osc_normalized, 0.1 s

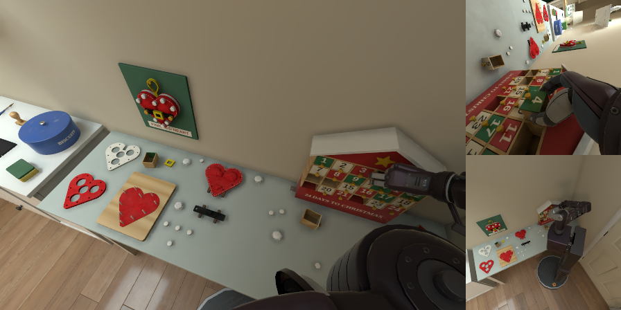R 198 -525 1038, 41 -40 -82, 70 71 0, 41, tips 13 12 104, 20 66 105, 5 66 105, -8 35 47, -18 35 43. Base. Head -26 52. Camera 116 -37 1521, 56 -27 -78, -44 -90 0

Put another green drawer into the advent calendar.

[0.012, -0.010, -0.004, 0.000, 0.000, 0.000, 0.35, 0.000, 0.000, 0.000, 0.000, 0.000, 0.000, 0.000, 0.000, 0.000, 0.000, 0.000, 0.000, 0.000, 0.000, 0.000, 0.000, 0.000, 0.000, 0.000, 0.000]
